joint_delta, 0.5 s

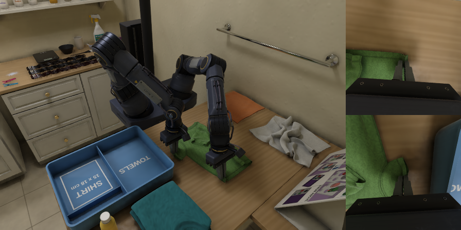R joints 4 31 14 112 -39 48 38, 423 -175 17, 0 -1 -100, -1 -100 1, 2. L joints -27 75 10 42 -37 64 43, 640 -105 16, 24 -2 -97, -1 -100 1, 5. Torso joints 450. Base. Camera 964 -587 733, -63 48 -61, 60 80 0

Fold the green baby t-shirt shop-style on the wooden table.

R385491501477481586602498 L552442536584528427477502 B500500500
